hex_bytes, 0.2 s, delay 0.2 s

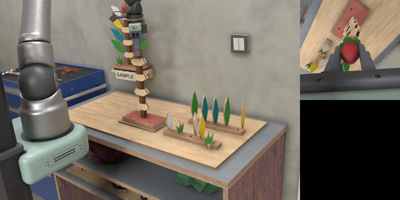R -70 269 1350, 0 100 0, 1 0 100, 33. Base. Camera 593, -3 33 94, 100 8 0

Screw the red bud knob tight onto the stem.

8008008008017FEBD0BD0800800800
